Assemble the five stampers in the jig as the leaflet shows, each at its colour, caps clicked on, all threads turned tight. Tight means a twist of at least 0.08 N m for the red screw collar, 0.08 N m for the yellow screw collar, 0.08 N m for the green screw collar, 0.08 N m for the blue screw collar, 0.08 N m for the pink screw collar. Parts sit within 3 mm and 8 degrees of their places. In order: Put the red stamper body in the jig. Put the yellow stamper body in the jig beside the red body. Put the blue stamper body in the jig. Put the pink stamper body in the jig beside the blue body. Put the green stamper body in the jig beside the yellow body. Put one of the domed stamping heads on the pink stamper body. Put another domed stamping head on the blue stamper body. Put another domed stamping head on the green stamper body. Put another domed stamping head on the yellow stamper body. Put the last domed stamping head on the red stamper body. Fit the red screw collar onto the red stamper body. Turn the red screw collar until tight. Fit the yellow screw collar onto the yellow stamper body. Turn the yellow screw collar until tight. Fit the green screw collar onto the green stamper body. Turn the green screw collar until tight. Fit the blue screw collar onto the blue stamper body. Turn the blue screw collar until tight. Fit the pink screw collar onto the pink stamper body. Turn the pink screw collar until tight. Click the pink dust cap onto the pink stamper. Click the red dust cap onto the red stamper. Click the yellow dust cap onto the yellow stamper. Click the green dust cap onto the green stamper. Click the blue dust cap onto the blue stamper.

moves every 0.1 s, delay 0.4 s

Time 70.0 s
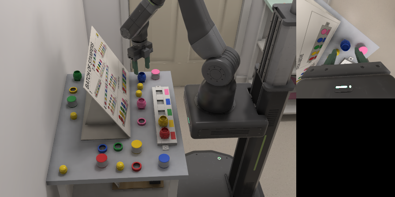C541 R496739572506600493572500569058e521599543

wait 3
R500512499
R500524500
R500525500
R501519500
R501511499
R501506499500500500475
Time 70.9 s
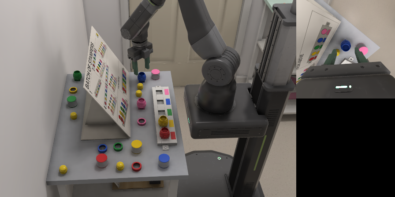C541 R495740572506600494572500569058e520600543

hold
hold
hold
hold
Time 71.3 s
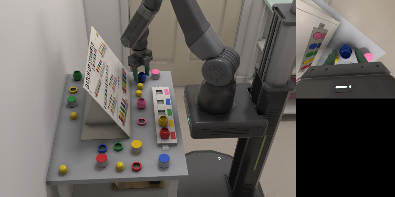C541 R495749572506600494572500569058e513605547

hold
R501497499
R501488498
R504478494
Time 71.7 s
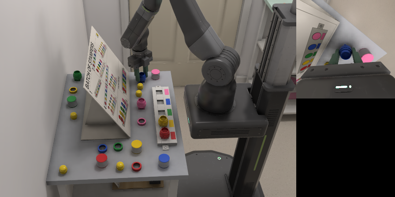C541 R495750572506600493572500569039e512606547

R510473483
R517475470
R522481457
R524488450500499500500
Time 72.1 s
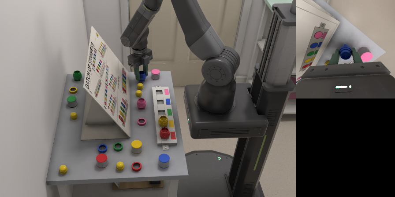C541 R495747572506600493572500569039e514604546

R526494447
R526499448
R524504452
R520509458499499500500
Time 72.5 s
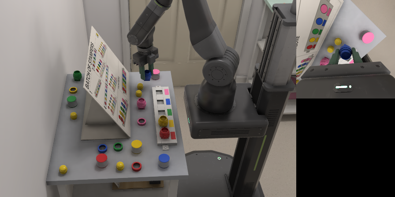C541 R503737558506600494572500569039e525595536

R514514470
R509516483
R504511493
hold
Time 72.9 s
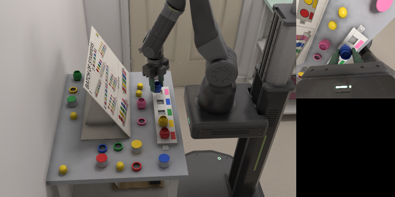C541 R513738537506600494571500570039e531591523

hold
hold
hold
hold
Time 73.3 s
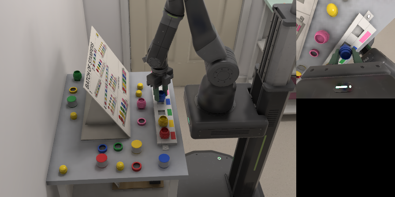C541 R517743530506600494571500570039e524594518

R500500500
hold
R500500500
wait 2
R500504500
R500507501
R500507501
R500506500
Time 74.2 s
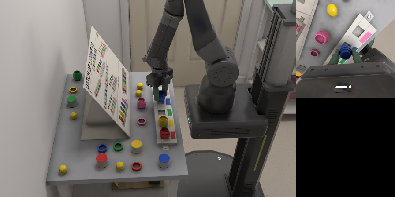C541 R516743530506600494571500570039e524594518

R500506500
R501506500
R500506500
R500504500
